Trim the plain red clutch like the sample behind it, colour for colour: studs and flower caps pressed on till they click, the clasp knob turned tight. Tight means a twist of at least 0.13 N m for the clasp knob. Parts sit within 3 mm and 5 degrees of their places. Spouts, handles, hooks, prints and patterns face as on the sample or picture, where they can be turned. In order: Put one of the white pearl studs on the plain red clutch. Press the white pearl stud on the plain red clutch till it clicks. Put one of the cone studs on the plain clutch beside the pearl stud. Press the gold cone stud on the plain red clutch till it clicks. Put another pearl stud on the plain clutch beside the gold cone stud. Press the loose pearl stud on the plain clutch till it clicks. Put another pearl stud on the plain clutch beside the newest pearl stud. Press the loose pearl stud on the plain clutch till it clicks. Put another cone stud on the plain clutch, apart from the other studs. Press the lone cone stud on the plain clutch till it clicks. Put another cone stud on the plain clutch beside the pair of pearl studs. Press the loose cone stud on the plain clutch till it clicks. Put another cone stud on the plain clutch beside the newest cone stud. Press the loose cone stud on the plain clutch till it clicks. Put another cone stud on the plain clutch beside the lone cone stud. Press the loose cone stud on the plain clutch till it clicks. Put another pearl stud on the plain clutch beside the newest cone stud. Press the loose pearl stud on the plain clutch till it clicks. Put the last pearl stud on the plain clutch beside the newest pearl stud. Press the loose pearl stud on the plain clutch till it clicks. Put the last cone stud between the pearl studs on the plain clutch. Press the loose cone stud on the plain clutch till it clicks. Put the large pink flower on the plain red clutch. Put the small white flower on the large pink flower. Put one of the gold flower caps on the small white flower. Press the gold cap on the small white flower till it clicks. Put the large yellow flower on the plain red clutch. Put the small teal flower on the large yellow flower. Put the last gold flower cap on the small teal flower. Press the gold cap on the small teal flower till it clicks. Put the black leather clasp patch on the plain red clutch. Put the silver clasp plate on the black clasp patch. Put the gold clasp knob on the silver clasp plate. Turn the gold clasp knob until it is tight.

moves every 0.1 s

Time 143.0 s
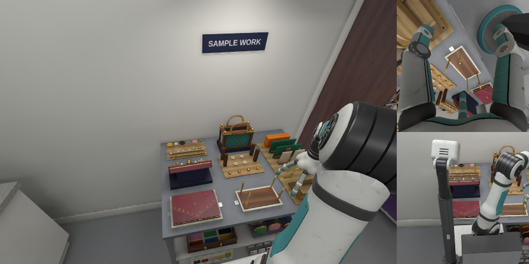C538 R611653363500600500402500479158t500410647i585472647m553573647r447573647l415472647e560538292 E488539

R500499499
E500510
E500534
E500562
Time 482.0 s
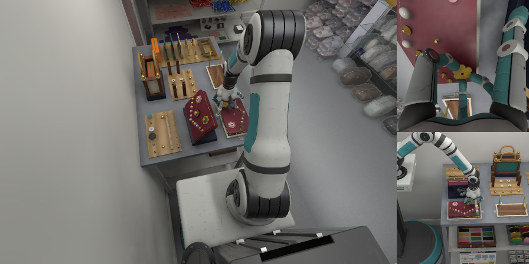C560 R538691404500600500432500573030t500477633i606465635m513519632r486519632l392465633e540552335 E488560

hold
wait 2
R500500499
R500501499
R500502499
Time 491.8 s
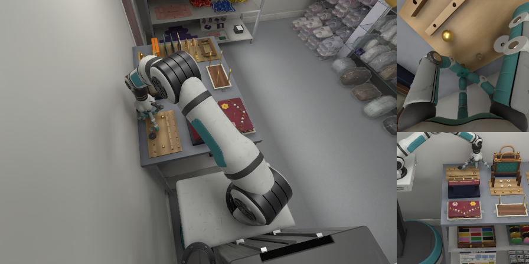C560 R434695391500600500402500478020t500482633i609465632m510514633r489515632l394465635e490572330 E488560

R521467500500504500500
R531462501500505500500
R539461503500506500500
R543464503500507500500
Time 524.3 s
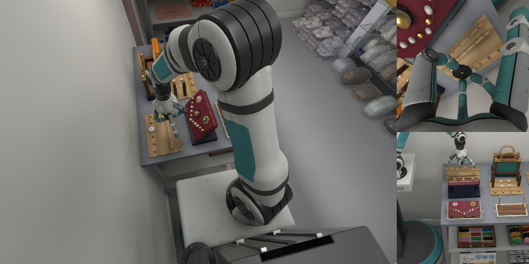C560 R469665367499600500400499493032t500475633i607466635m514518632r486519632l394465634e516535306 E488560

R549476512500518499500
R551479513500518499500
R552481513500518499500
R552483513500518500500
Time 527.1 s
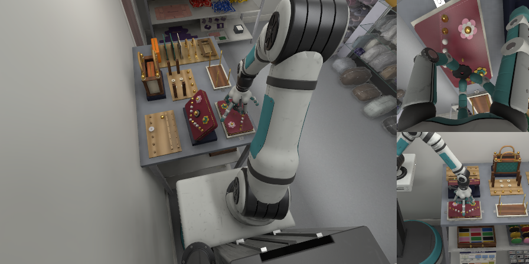C560 R550679391500600500452500588032t500475633i607466635m514518632r486519632l394465634e545541322 E488560

R500512500
R500516500
R500517500
R500515499500500500500
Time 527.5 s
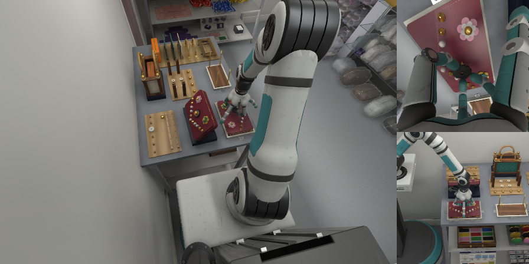C560 R550686391500600500452500588032t500475633i607466635m514518632r486519632l394465634e546544327 E488560

R501513499
R501508499
R501505499
hold
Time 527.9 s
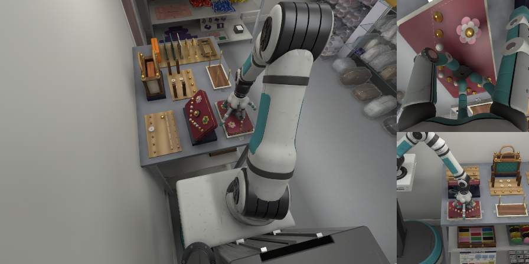C560 R550690391500600500452500588032t500475633i607466635m514518632r486519632l394465634e546546329 E488560

hold
R500499499
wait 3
R500500499
R500501499
R501502499
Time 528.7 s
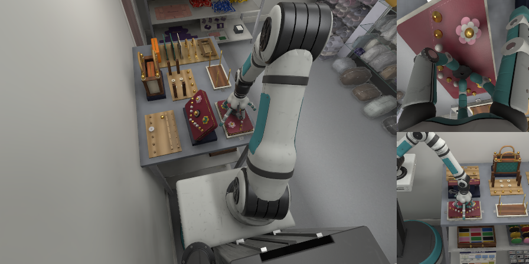C560 R550691391500600500452500588032t500475633i607466635m514518632r486519632l394465634e546546330 E488560

R501502499
hold
R500501499
R500501499
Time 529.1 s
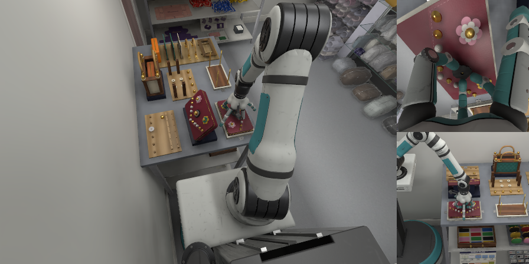C560 R550691391500600500452500588032t500475633i607466635m514518632r486519632l394465634e546547330 E488560

hold
hold
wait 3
R500500498
hold
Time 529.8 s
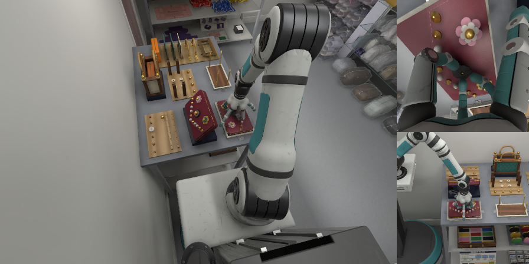C560 R550692390500600500452500588032t500475633i607466635m513518632r486519632l394465634e546547330 E488560

hold
Rm499500500r501499499l500500501
hold
R501500499
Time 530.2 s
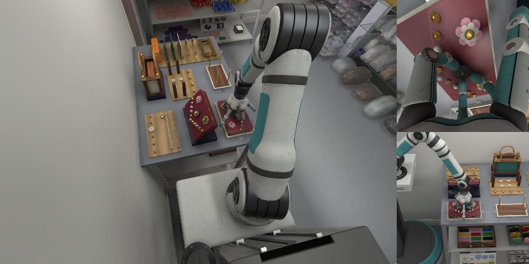C560 R550692390500600500452500588032t500475633i607466635m513519633r486519632l393465634e546547330 E488560

R501502499m499499500l499500499
R501503500
R500503500
hold
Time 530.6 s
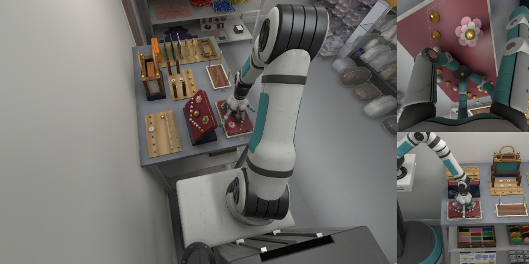C560 R550693391500600500452500588031t500475633i607466635m513518633r486519632l394466636e546548331 E488560

R500500499
Rl498499498
Rr499500500l499500500
Rt500499500m500501500
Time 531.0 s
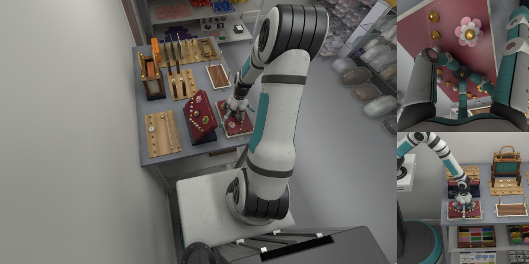C560 R550693391500600500452500588031t500475633i607466635m513519633r486519632l395466636e546548331 E488560

Rm501501500r499501500
Rt500498500m501502500r499502500l499500500
Rt500498500m502502500
Rt500495500m503504500r498504500
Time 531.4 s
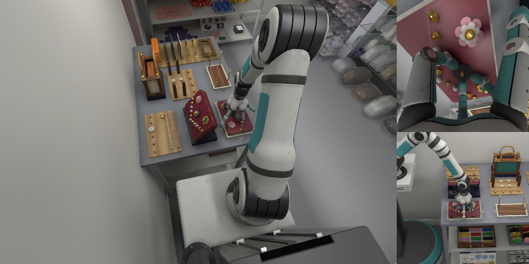C560 R550693391500600500452500588036t500473633i607466635m514521633r485521632l394466636e546548331 E488560

Rt500497500i503499497m504504500l497499498
Ri504498496l495498496
Ri505498496
Ri504499497l495498496
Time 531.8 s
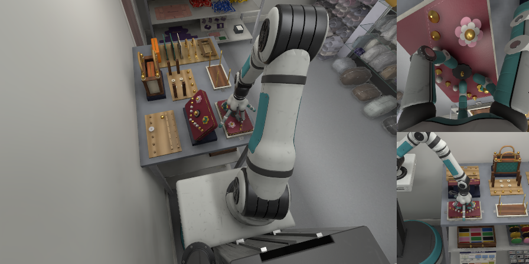C560 R550693391500600500452500588043t500470633i611464631m517524633r483524632l391465633e546548331 E488560

hold
Ri501500499
Rl498499498
hold
R501498499i502499498
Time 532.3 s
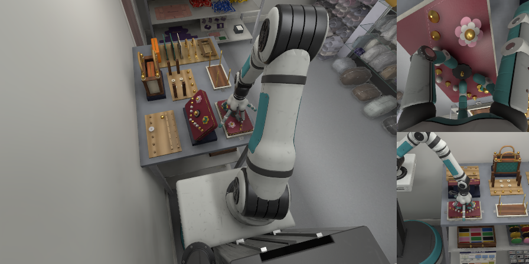C560 R550693391500600500452500588043t500470633i611464631m517524633r483524632l387463629e546548331 E488560

R501496499i503499497
R501492499
R500488499i501499498
R500481499500497500500t500504500m498497500r502497500
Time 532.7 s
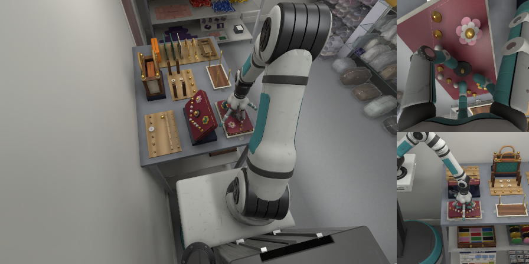C560 R550691391500600500452500588043t500470633i611464630m517524633r483524632l387463629e546546329 E488560

R499472499500493500500t500504498i501500499m498497498r501498499l501500501
R496461499500488500500t500511494i501500500m494492494r505492495l504501504
R491452498500484500500t500501500i503499497m499499500r501499500l500501500
R483449497500482500500t500504498i502499498m497496498r503496498l501500501
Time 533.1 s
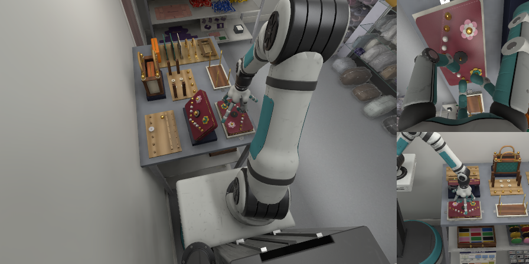C560 R548675390500600501439500579030t500478629i610464632m514519630r486519630l389464631e544539320 E488560

R475451496500481500500t500496503i503499497m502502503r499502503l498499498
R466458494499481500500l497499497
R458466493499481500500i501500499
R452475491500481500500t500499501l499500499
